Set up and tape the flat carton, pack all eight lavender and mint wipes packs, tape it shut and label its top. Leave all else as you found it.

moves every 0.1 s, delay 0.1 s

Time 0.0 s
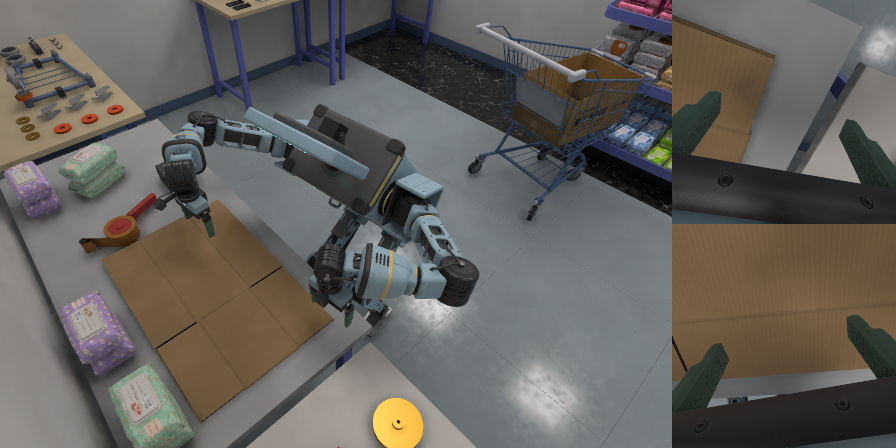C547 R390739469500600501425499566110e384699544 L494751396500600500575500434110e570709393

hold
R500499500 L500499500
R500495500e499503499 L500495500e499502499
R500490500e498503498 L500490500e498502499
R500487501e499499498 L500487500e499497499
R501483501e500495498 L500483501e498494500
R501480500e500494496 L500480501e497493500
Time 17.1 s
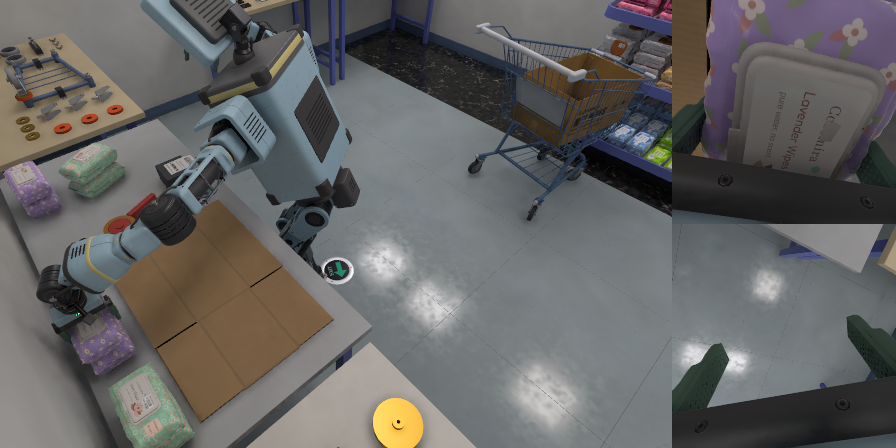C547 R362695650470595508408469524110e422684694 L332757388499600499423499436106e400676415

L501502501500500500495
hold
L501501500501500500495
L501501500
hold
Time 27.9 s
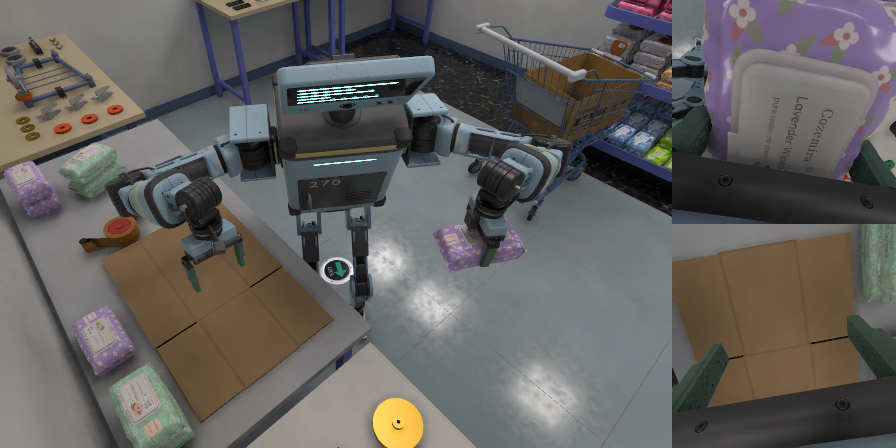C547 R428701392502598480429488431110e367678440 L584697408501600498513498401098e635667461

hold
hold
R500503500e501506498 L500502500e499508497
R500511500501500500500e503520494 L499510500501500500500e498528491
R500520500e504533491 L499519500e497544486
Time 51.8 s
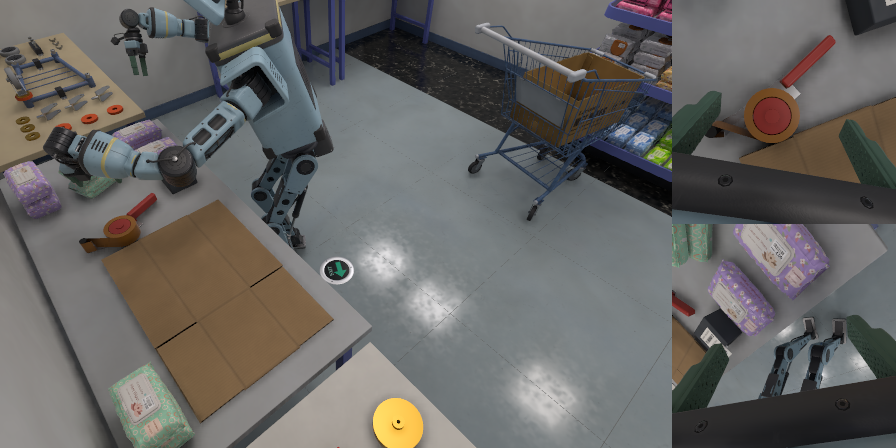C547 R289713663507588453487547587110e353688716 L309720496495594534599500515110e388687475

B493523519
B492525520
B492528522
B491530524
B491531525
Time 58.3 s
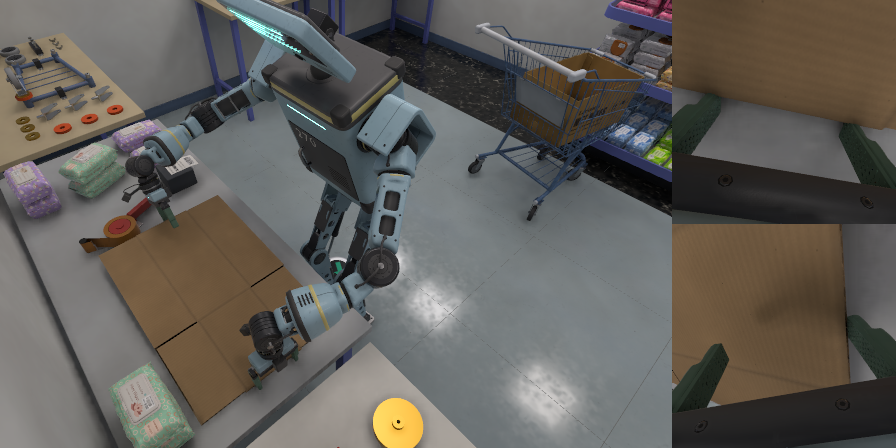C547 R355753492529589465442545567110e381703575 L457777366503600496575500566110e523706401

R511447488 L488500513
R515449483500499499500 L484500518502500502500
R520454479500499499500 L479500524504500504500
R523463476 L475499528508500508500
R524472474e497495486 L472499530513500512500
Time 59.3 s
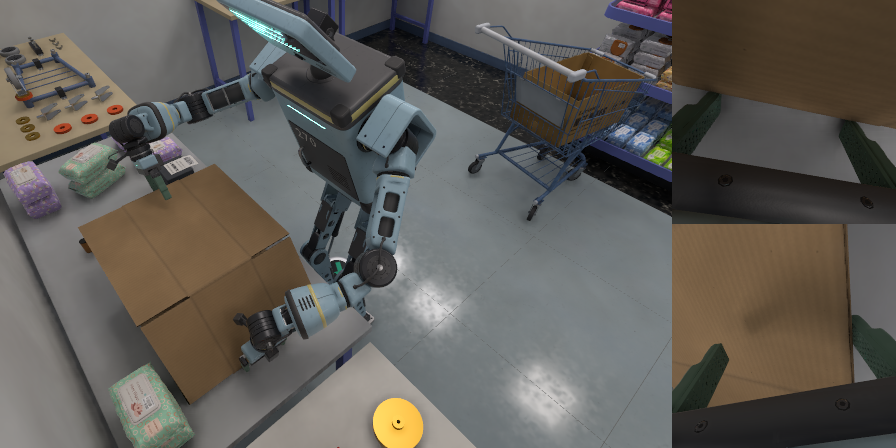C547 R366715478533586461444551565110e376693567 L446776379482596522576500565110e522710404

R506484492488500489500 L487499515513500511500e499504503
R505487494487500488500 L488500514511500510500e498504503
R505490495486500488500 L489499512510500509500
R503493497486500488500 L491499511509500508500
R501495498486500487500 L492500510507500507500
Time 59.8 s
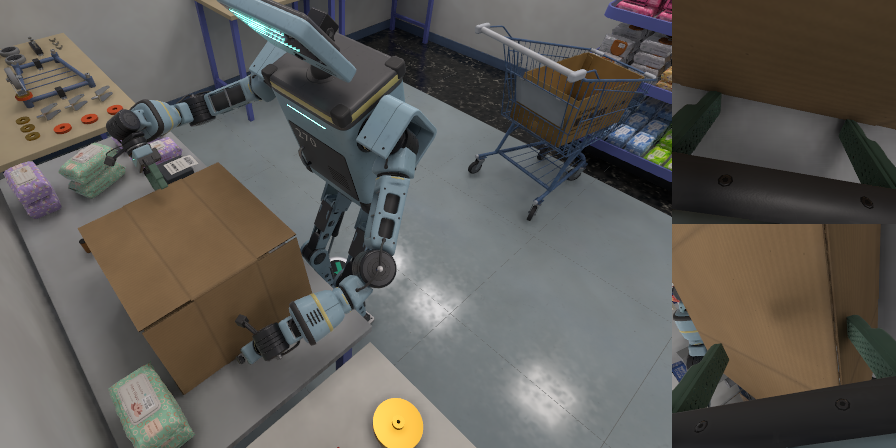C547 R369707475550563441459578548110e378699570 L440776386464583542576500565110e521712406

R500497499486500487500 L493500508506500506500
R500499500486500488500 L494500507505500505500
R500501501486500488500 L495500506505500504500
R499502501486500488500 L496500505504500503500
R498504502486500488500 L496500504503500503500
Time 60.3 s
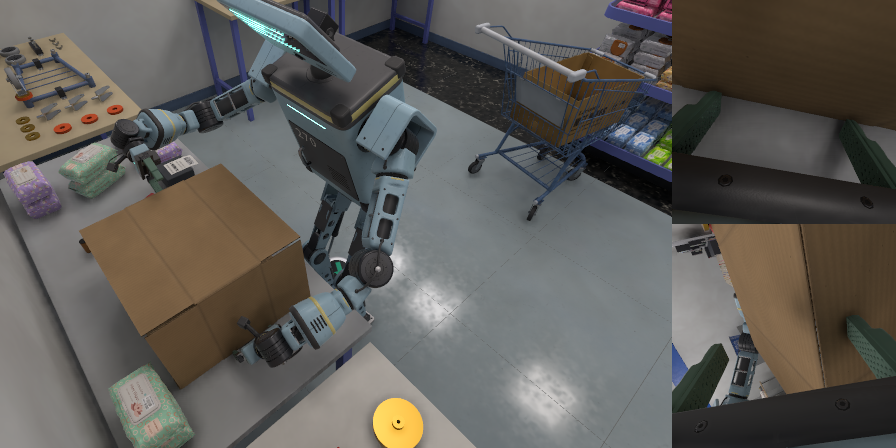C547 R369706475562532428479595525110e383708572 L437775389458576549576500565110e519714407

R498506502486500488500 L497500503503500503500
R498509502486500488500 L498500503503500503500
R498511502486500488500 L498500502503500502500
R498512503486500487500 L498500502502500502500
R498512503487500488500 L499500502502500502500
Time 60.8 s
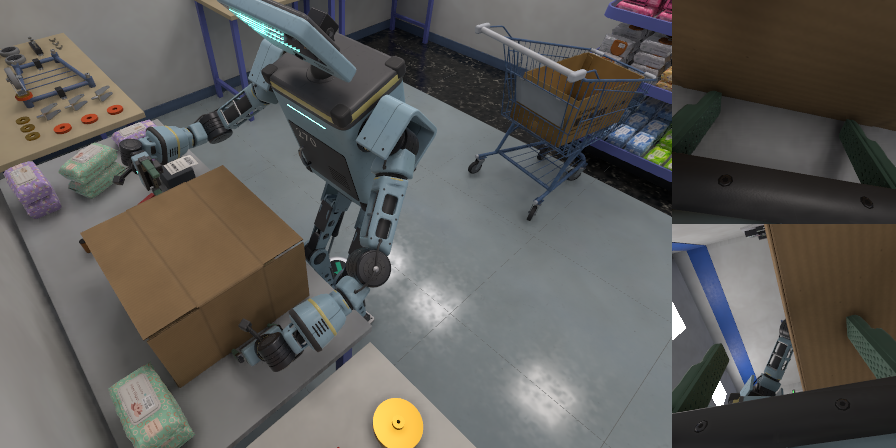C547 R367710477565497424502600498110e390718569 L437775389455572553576500565110e518714408

R498516502489500490500 L499500502502500502500
R498522502491499492500
R499533501e504504488 L498500501501500501500
R500538500500500500500
R500531500505500504500 L499500501499500499500
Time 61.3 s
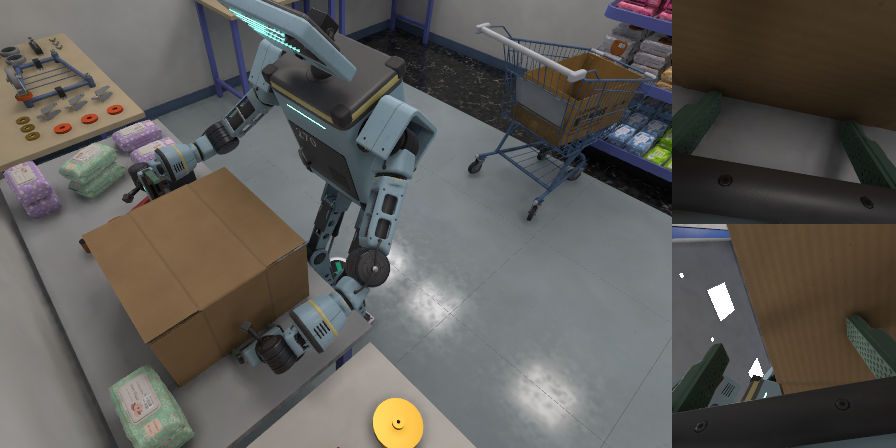C547 R366722478564480426513598485110e394722562 L437775389453569555576500565110e517714408

R501520499509500507500 L500500501498500498500
R500514500510500509500 L500500501497500498500
R499512501509500508500 L500500501497500498500
R499507501506500505500
hold
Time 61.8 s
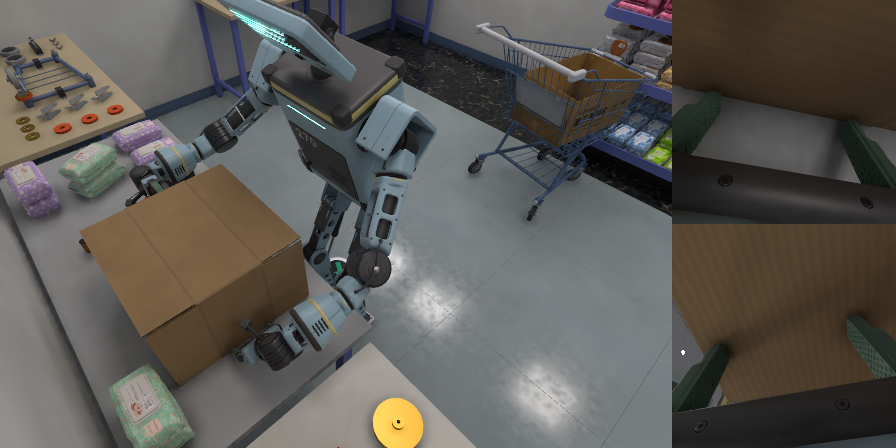C547 R366731479565498424501600499110e392720565 L437775389456573551576500565110e519715408

hold
hold
L505486492501503505500
L511471485501506512500
L510463486501511519500
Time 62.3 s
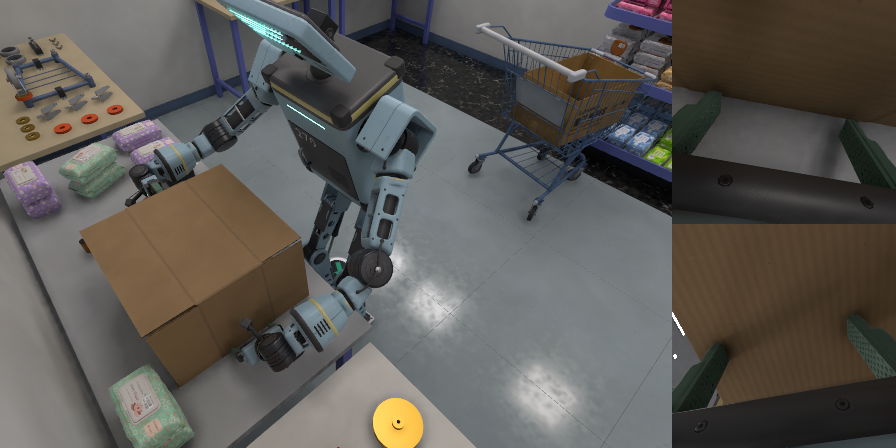C547 R366732479565500424501600500110e392720565 L439769386452569554578506562110e521713406

L505461493500516525500
L500462496497516529500
L498466498495515530500
L498469499494514529500
L498470500493513530500
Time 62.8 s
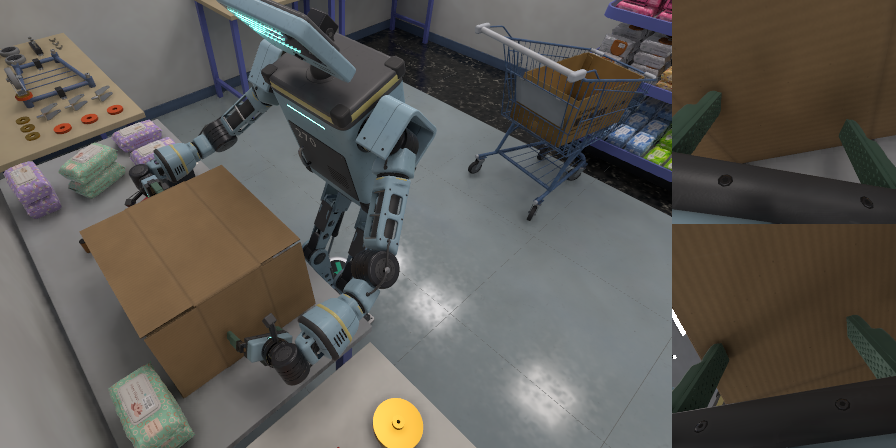C547 R366732479565500424500600500110e392720565 L439748384439541568576556534110e522711405

L497472501492512531500
L497474502492510531500
L498476503491508531500
L500480506491507531500
L504484510490506531500e505508505
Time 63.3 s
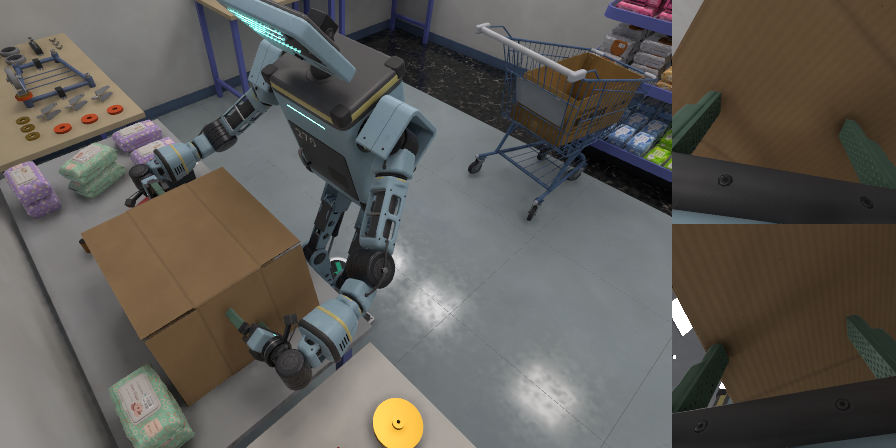C547 R366732479565500424500600500110e392720565 L439736385435517574539591513110e520712406

L506488514490504530500
R501500499 L504491518493502525500
R502501498 L499493520496502519500
R503500497 L493495518498501511500
R505501495 L490496515
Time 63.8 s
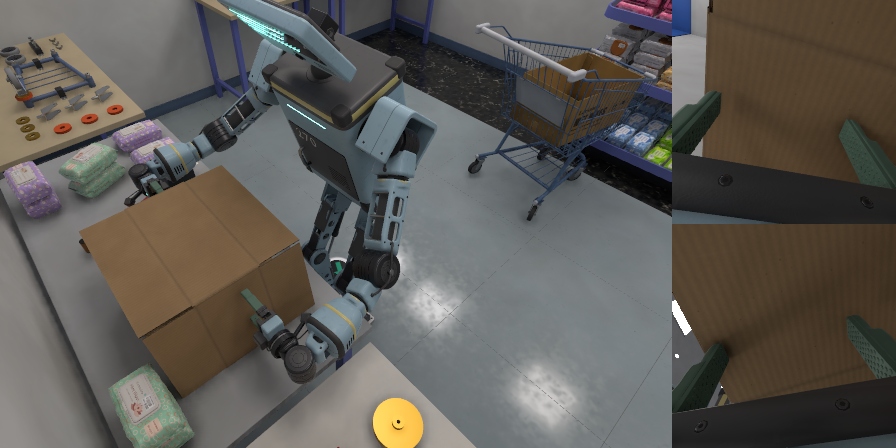C547 R366730479565499424501600499110e392720565 L440731393434501575501600499110e524719411

L492498510
hold
hold
hold
R501487499504500498500 L495483503504500497500
R499471499508499494500 L492467504508500493500
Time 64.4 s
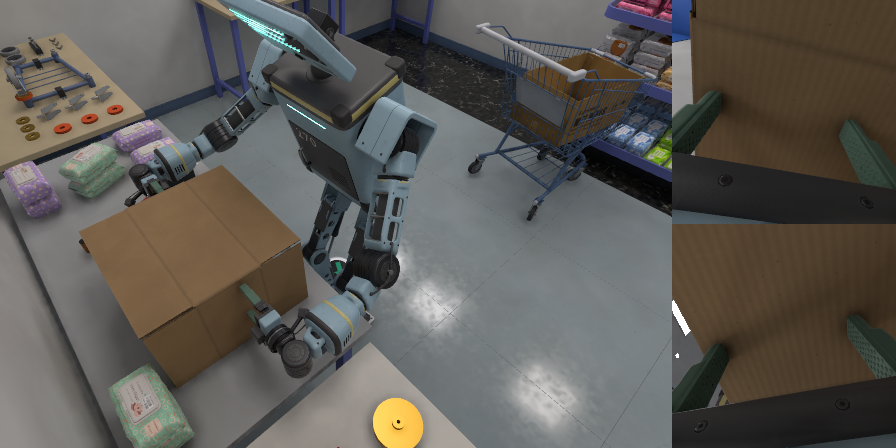C547 R367730478565499424502600500110e392720566 L439731395435501576501600500110e525721412

R494458500512499488500 L491456505512500488500
R491456501515499483500 L488453506516500483500
R490456502517499481500e485480506 L487453506519500480500
R490460502517499480500e485479505 L486458506519499480500
R490467501517499479500 L486466506519499480500
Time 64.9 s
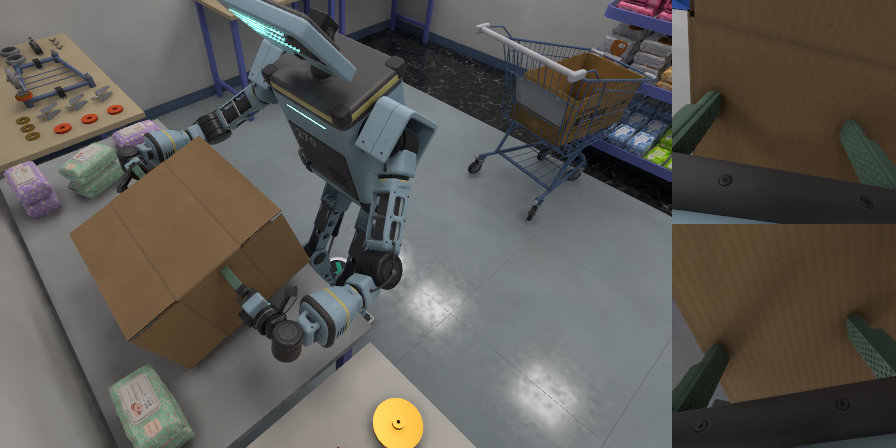C547 R362708479566500424529592525110e385711569 L433708397435501576530592524110e525716407

R490476501518499479500 L487475505519499479500e496489492
R491486500518499480500 L486485504520499479500e496491494
R491493500517500480500 L486492504520499480500
R491500501517500479500 L487499504519499479500
R492504501517499479500 L487504505519499479500
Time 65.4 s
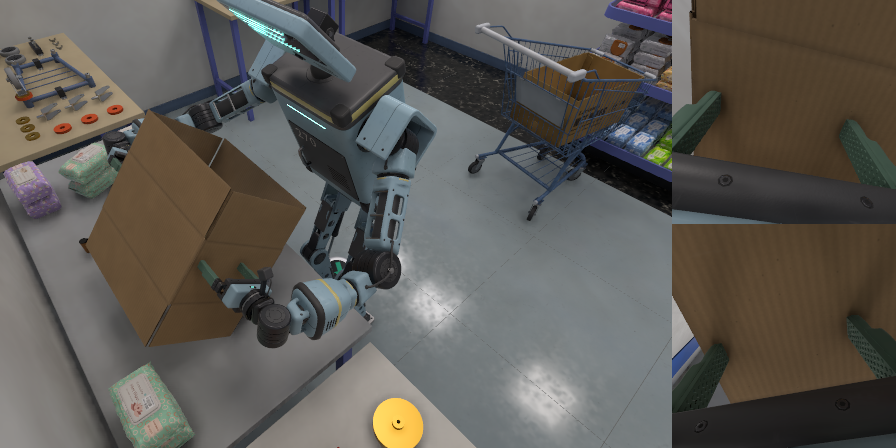C547 R355699481565500424560561552110e380704568 L427698399435501576560561551110e522711404

R493511500517499480500 L488511504519499480500
R494517500518499480500 L489517503519499479500
R494521500518499479500 L489521503519499479500
R497522501516499481500 L488522502518498480500
R507520505512495486500 L484520494513495485500
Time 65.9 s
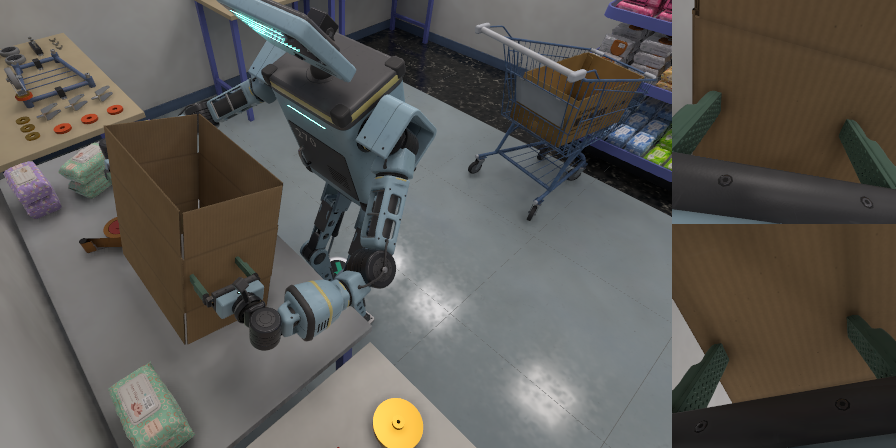C547 R350708482566500425575509566110e380702564 L422707400435501576575510565110e519711405

R519514509507491492500 L478515486508491492500
R530509511503489497500 L474510481504488496500
R536505512500487499500 L470506479502487498500
R538502511499486500500e505507514 L468503481500486499500
R534502508499488500500 L471502485500487499500
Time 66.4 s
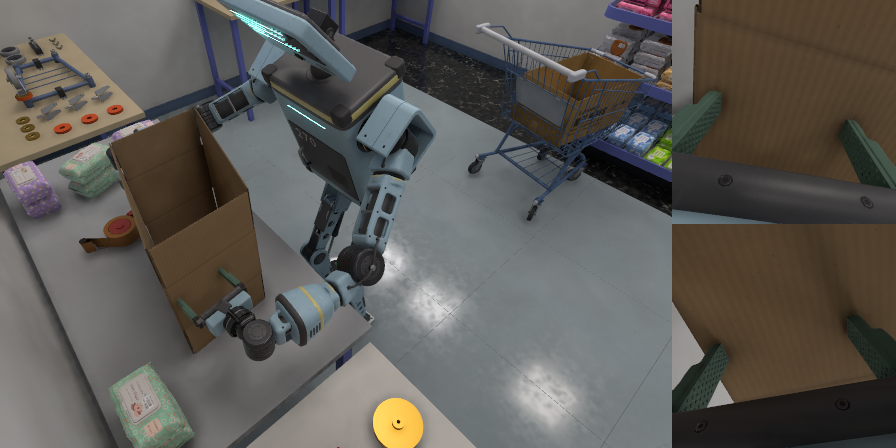C547 R362713488578499437563499578110e382706569 L411712390423500564564501577109e510708407

R511501501499496500500 L491500498500496499500
R486501494499505500500 L511500510500505499500
R474500489499509500500 L520501516500509499500e516504498
R473500487500510500500 L522501519500510499500e517505497
R473501486500511500500 L521502522500510499500e516507500
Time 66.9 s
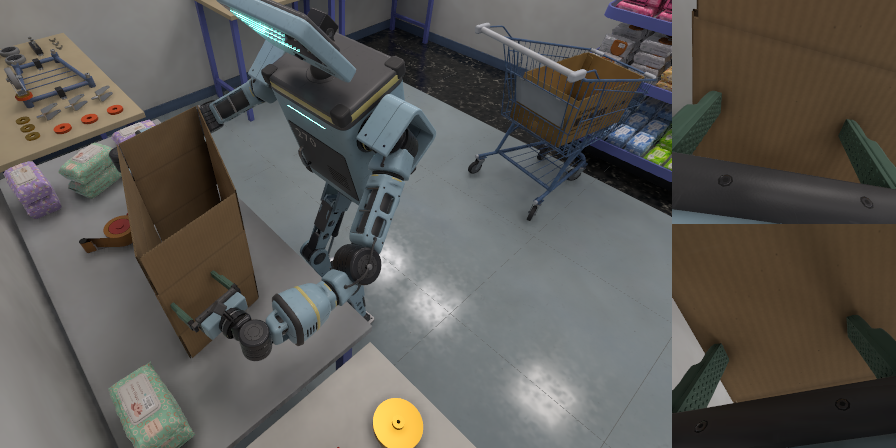C547 R360713487576499435565500576110e381705566 L413712392424501565565501576110e514710406

R475503485500511500500 L520504523501510500500e513507502
R482504487499508500500 L514504518501507500500e509505502
R490506492499505500500 L509506510500504499500e505504502
R494506498500503500500 L511507499e505503499
R496503504501502501500 L515507490e507500497
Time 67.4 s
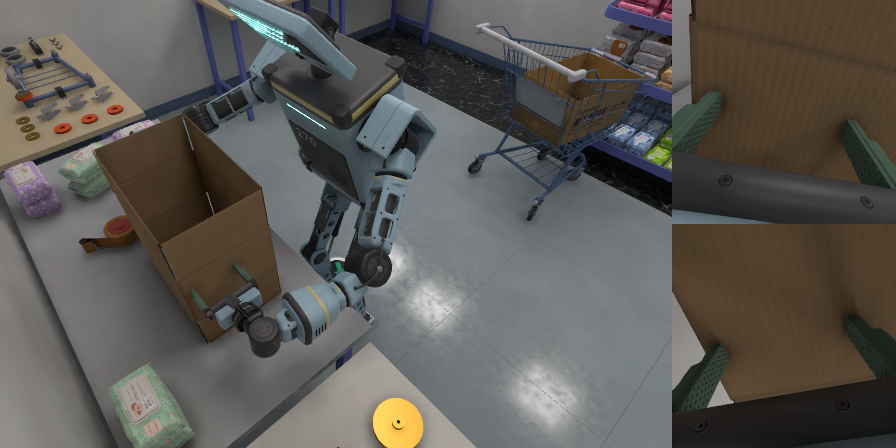C547 R350715482567499425575500567110e380702560 L422714400434501575575500566110e519712406

R498493509504501504500 L518496488498500498500e513495493
R501482511506500506500 L517483493495500495500e519491489
R504474513509500508500 L516474500491500492500
R506468515511500510500 L516468504489500490500
R506464516512500510500 L516465505488500490500
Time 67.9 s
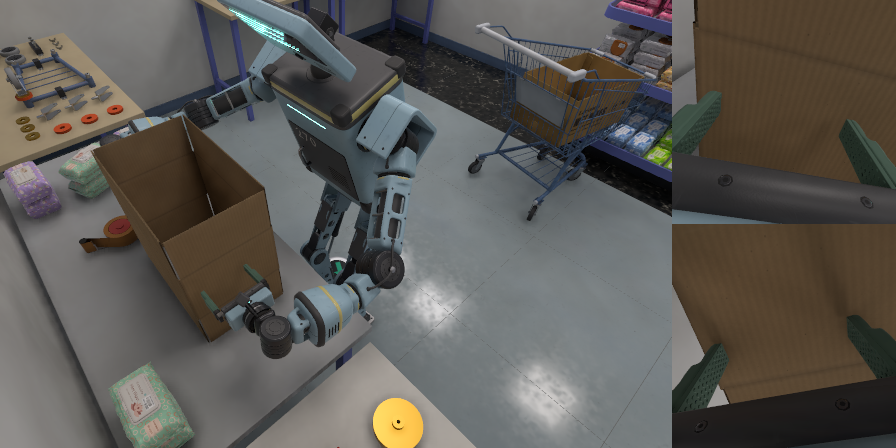C547 R351705489565517426575500566110e378697574 L431705396435517574575500566110e529706400

R506467514511500509500 L515469505489500490500
R504480508507500506500 L509481503493500494500
R501493502 L503493501
hold
hold
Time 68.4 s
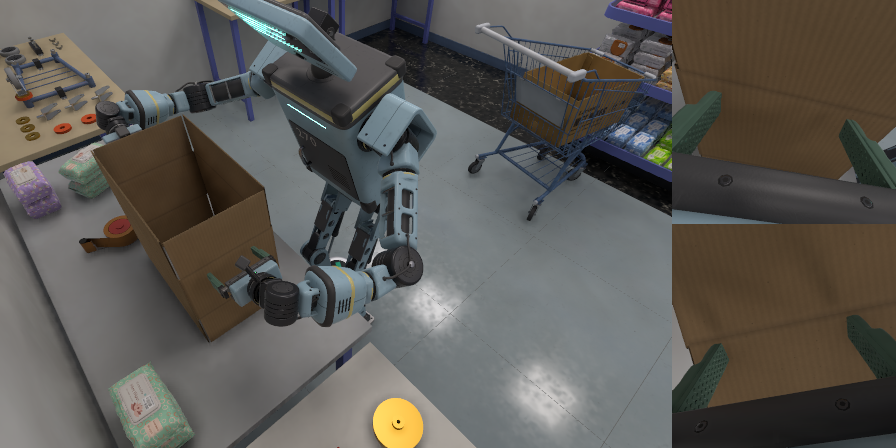C547 R352696492563532429575500566110e376691581 L435696398437531571575500566110e534700397

hold
hold
hold
hold
L500499500
hold
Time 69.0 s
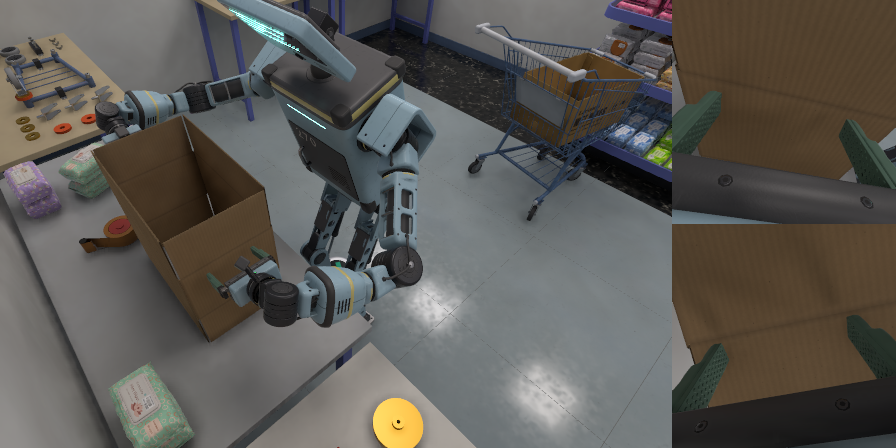C547 R352696492563531429575500566110e376691580 L435696398437531571575500566110e534700397

hold
hold
R506482502504500504500 L498483507496501496500
R512464503508501507500 L497465514492502492500
R515457504509501509500 L497458518490502491500
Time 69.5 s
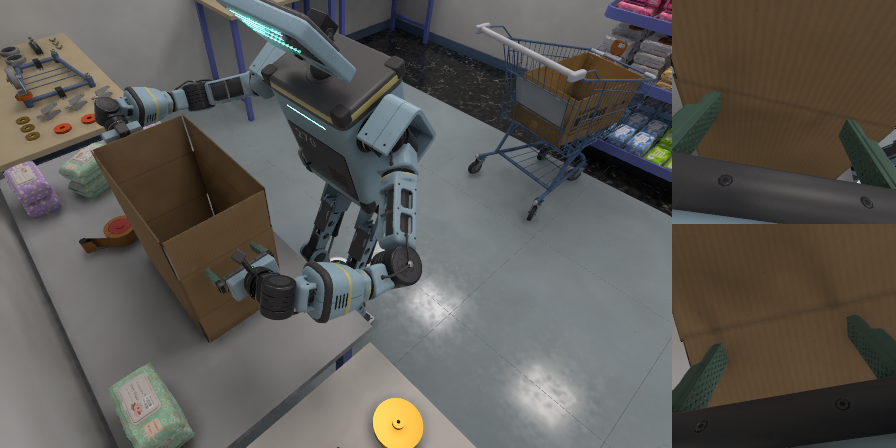C547 R355688493560539430576500565110e375687583 L435688401440539570576500565110e532695394

R516465501510501509500 L494465520490501490500
R520479488511501510500 L485480524489501490500
R525496476513500510500e494486486 L477497529487500489500
R527507469513500511500 L473507532487500488500
R527511468513499512500 L473511532487500489500
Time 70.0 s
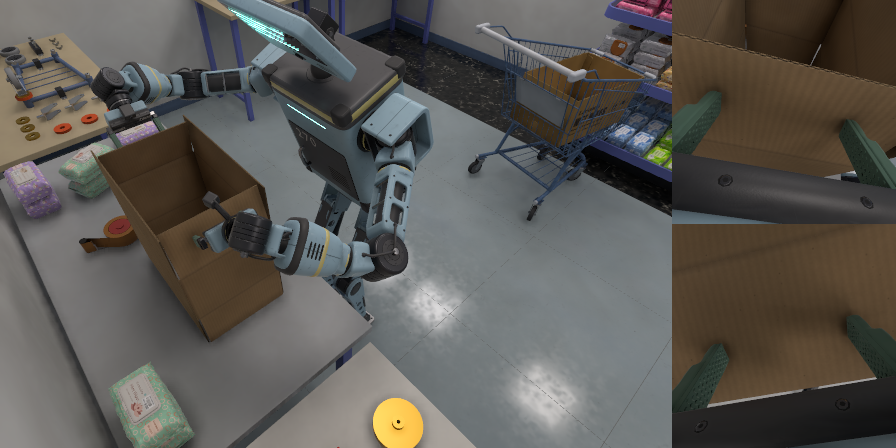C547 R366680485549564441577500564110e372678579 L426680414451564559576499565110e519682392

R525517470514499511500 L475518529486500489500
R522522474514500512500 L478522525486501488500
R516529480514500512500 L482528519486501488500
R510533484514499511500 L486534512486500488500
R500537491514500511500 L492537501486500488500e482495507
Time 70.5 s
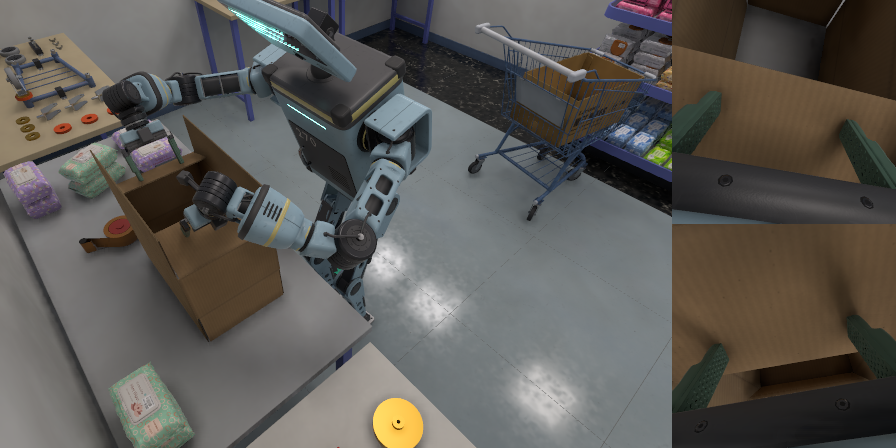C547 R376692473532587462576500565110e371676563 L416692426468587538576499565110e503677397

R491538498514500512500 L497538491487500488500e487496505
R483537507514500512500 L504537482487500488500e492498504
R479533512513499512500 L509533477487500488500
R476525518512499511500 L514525474488500489500
R476520522510500509500 L518521473490500491500
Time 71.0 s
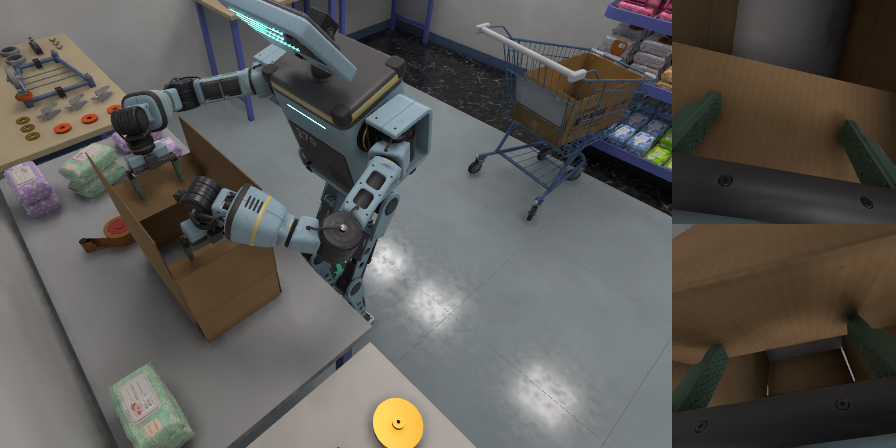C547 R368709477513598485576500565110e371676559 L418709417488598515576500565110e499675399

R477514522506500506500 L519515474493500494500
R481511521504499503500 L517511478496500496500
R488507514 L511506485
R496502504 L503502495
R511494487499500499500e500496491 L490495512502500501500
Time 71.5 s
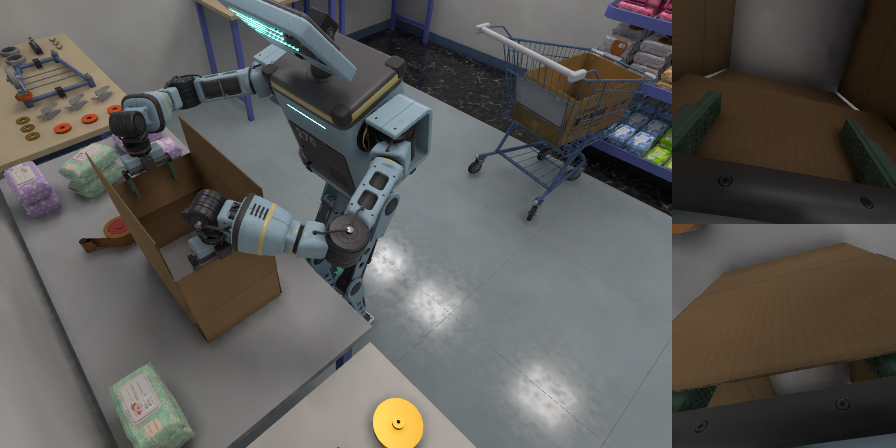C547 R361713484507599491576500565110e371676563 L424713409494599508576500565110e503675397

R524486474497500498500 L479487526504500503500
R527476474496500497500 L479476530504500504500
R523467482495499495500 L486467526505501504500
R514459496493499494500 L498460515507501505500e499484498
R505456508492500493497 L508457503508500507497
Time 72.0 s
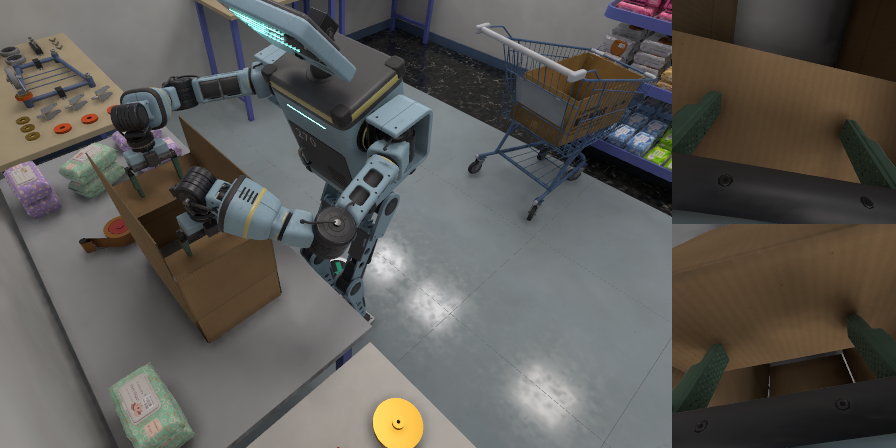C547 R372696475516597481576500565110e371672556 L417696421485597519576499565110e496670400

R498458515491500492500 L514457494509500508500
R497460517490500493495e498490523 L513460491509500509495
R510465509489499495500e499491519 L496465495505501511495
R526466499488499499495 L477467502501501513495
R533467493489499501500 L467469507499501514495
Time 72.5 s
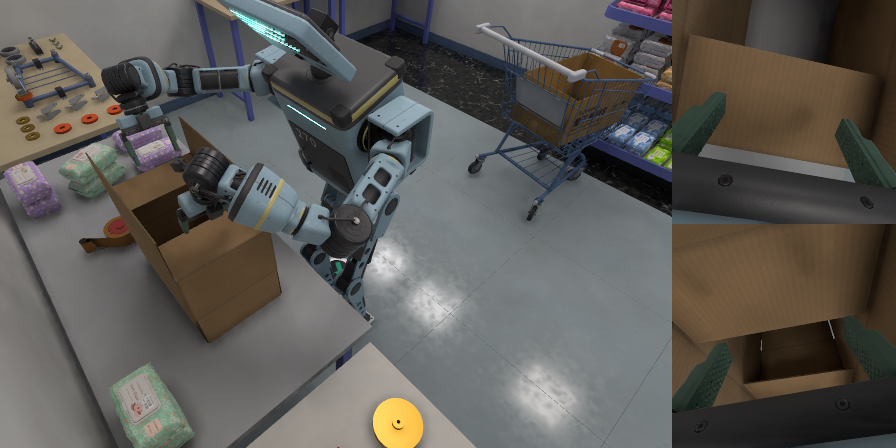C547 R379675479523590462576508565097e370667565 L415675420466590528576510564097e501665397

R535468491489499501495 L465470508498501514495
R537467490488499500500 L464468508498502515495
R537468492489499501495 L465469507498502514495
R536473497491499501500 L465474502498501512495
R536479504492499500495 L465480494499500510495
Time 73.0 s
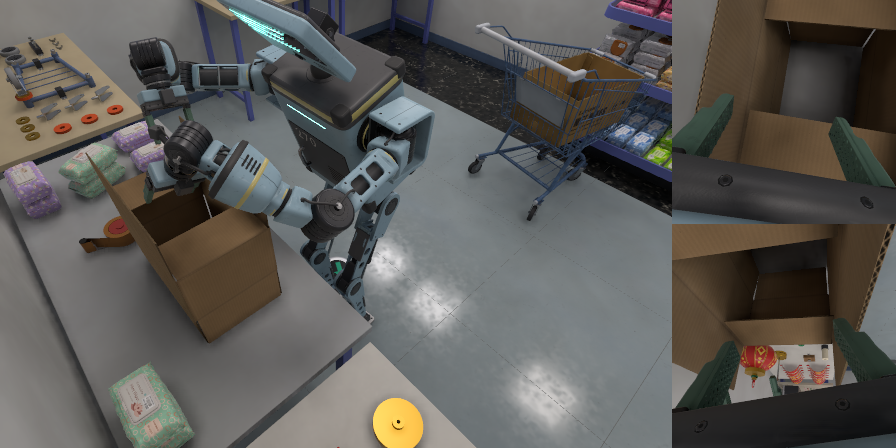C547 R397660476522582447574521563087e370662564 L397661423447581526574529561087e490658403

R535490516495499500500 L466492482500500507495
R534500525498499500495 L467502473500500503495
R528504525 L472505473499500501495
R522505522500500499495 L477505477499500501495
R520504520 L480505478500500501495
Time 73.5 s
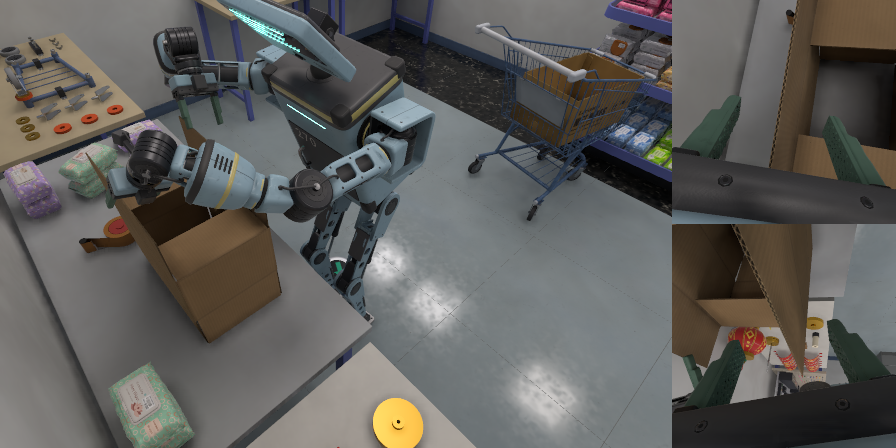C547 R414659488522579443574525562072e370662571 L380660410442577526572533561072e479652413

R515503514500500500495 L486505484500499500495
R506501506 L494502494499499500495
R501500501500499500495 L499500498499500500495
L501500498500500500495
R500500500501500500495 L500500500500500500495
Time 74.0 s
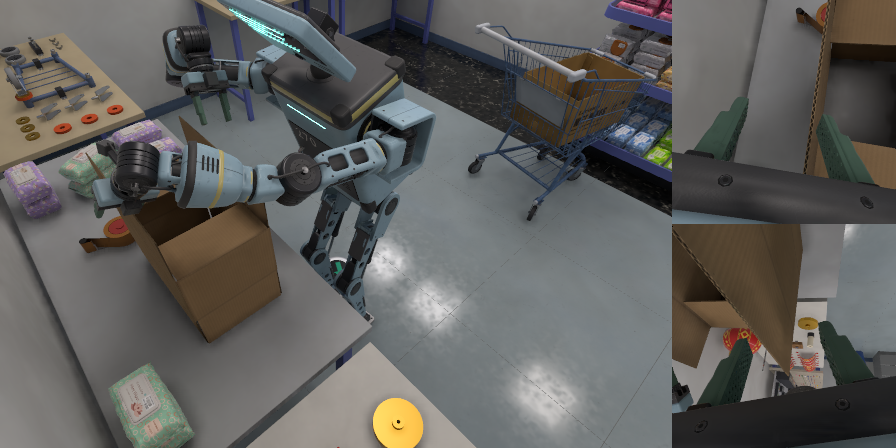C547 R417659490522579443574525563062e370662573 L377661407442577526572534561062e475648418

L500501500500500500495
R500500500500500500495 L500500500500500500495
L500501500500500500495
R500500500500500500495 L500501500500500500495
L500501500500500500495
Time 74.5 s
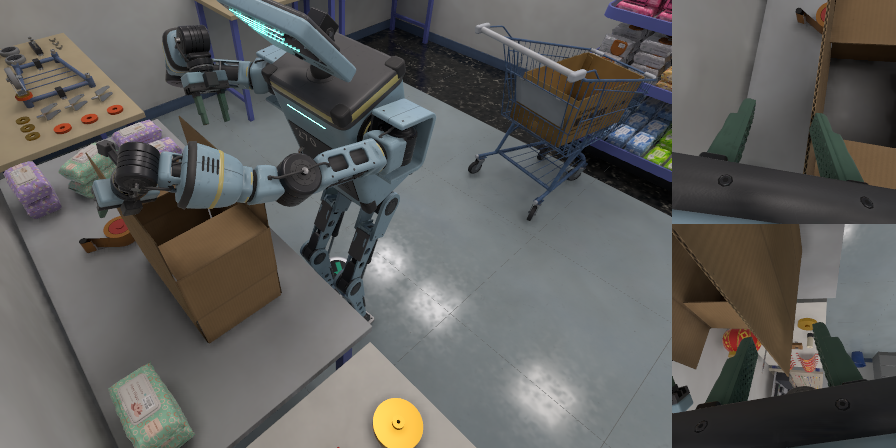C547 R417659491522579443574524563047e370661573 L377661407442577526572534561049e475649418

R500500500500500500495 L500500500500500500495
L500500500500500500495
R500500500500500500495 L500500500500500500495
L500500500500500500495
R500500500500500500495 L500500500500499500495
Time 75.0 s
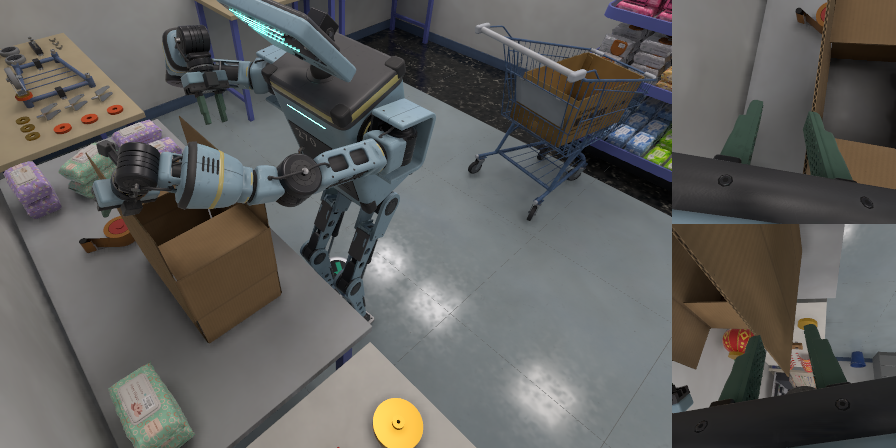C547 R417659491522579443574524563037e370661573 L377661407442577526572534561037e475649418

L500500500500500500495
R500500500500500500495 L500500500500500500495
L500500500500500500495
R500500500500500500495 L500500500500500500495
L500500500500500500495
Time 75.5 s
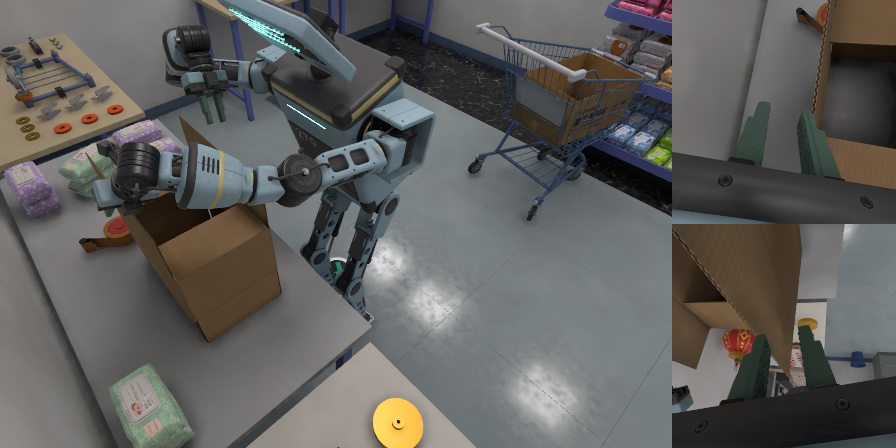C547 R417659491522579443574524563022e370661573 L377661407442577526572534561022e476649418

R499502499500500500495 L500502500500500500495
R496517496 L501517498500499500495
R491533491500499500495 L502533497500499500495e510524483
R483529483 L508529505500499500495
R478514477500499500497 L517515517500500499496
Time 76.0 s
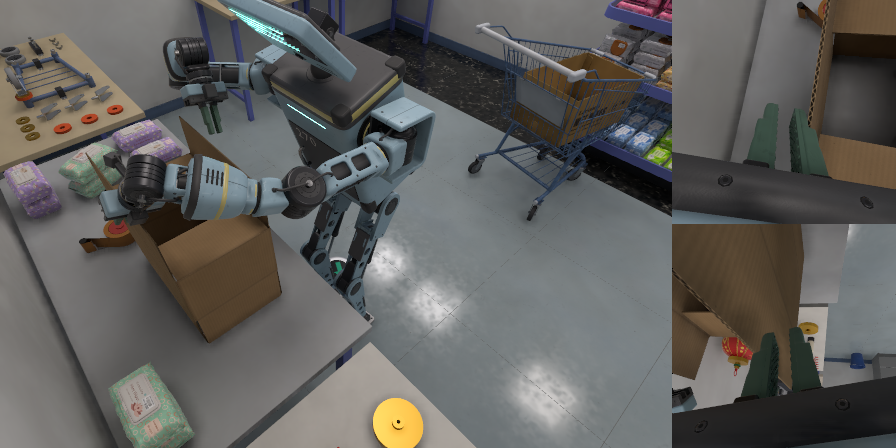C547 R412669485523579444573524564008e371668574 L380669409441577525571535562006e480656412

R474508473 L523516526501500499497
R470509470500500500497 L525517531501500499497
R469516470 L524520534
R470525472 L522525534
R475533476e501514494 L519530532
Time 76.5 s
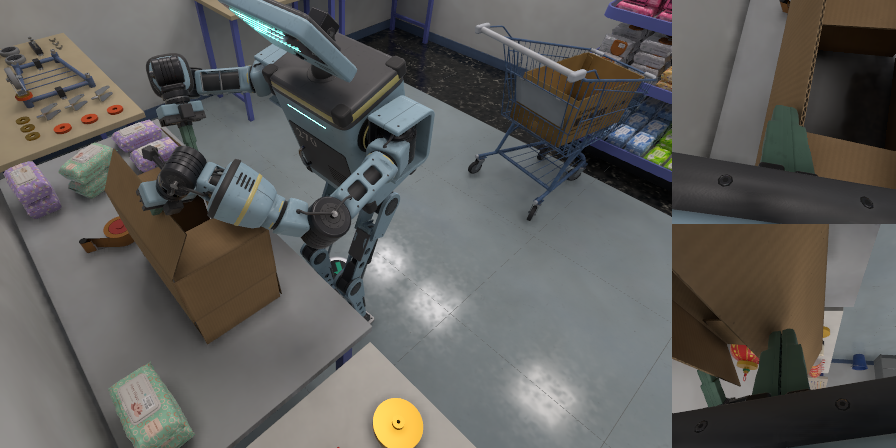C547 R398676472523579444573524564000e371673567 L393676422441577524570534562000e493669401

R480539481 L517535525
R485539486 L514538518e516523495
R491536492 L509538513e513520497
R496527496 L504530508
R498516498 L501517505
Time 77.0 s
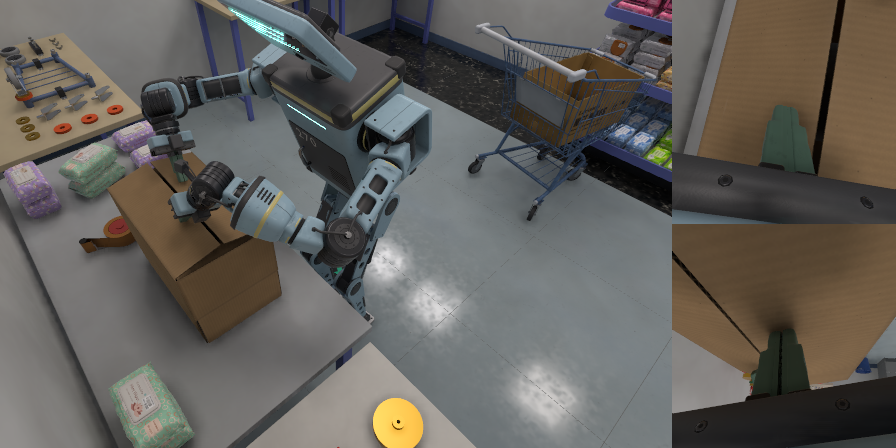C547 R391693466523579444573524564001e372681568 L400693430441577525571534562000e501680398

R501497500 L497496501
R504477503500501500497 L494475498
R509464507 L488462493
R514461512 L484461488
R518461516 L481463483
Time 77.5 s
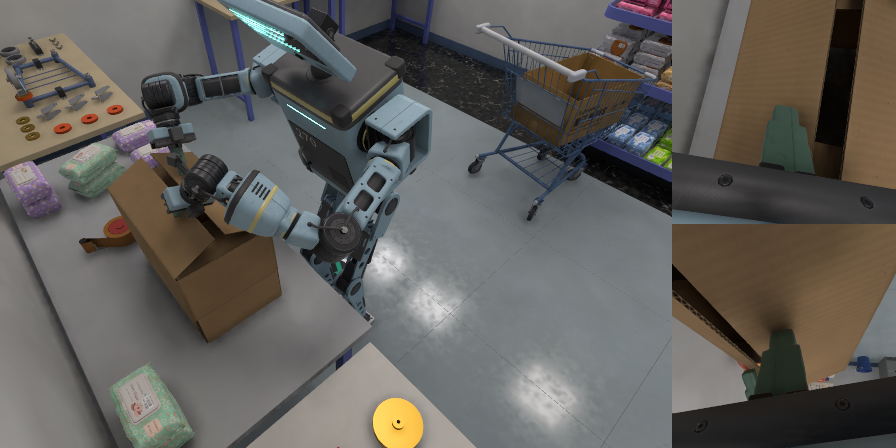C547 R395681469523579443573524564000e371675567 L396681427442577525571533562000e495673400

R521463518 L480466479
R517461516499500499518 L487464480498500500509
R506455510498499497500 L500458486494501501500e495467504
R489464505495498489540 L520463487486502501540
R471487504491496478540 L541483481474503502533
